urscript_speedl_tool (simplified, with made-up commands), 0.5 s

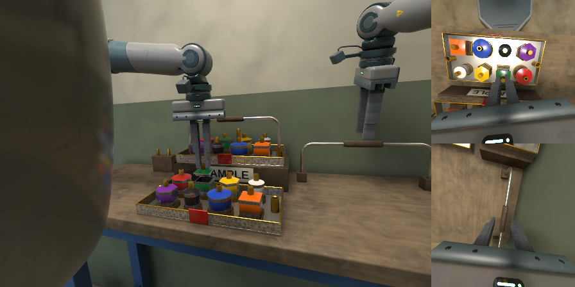R 394 101 536, 6 99 16, 33 -17 93, 46. L -43 157 521, -1 100 0, -99 -1 13, 12. Camera 256, -1 20 98, 100 6 0

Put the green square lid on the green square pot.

right: speedl(in_tool([0.001, 0.000, 0.000, 0.00, 0.00, 0.00]), a=5)
right: rq_move(164)
left: speedl(in_tool([0.001, 0.001, 0.003, 0.00, 0.00, 0.00]), a=5)
left: rq_move(255)
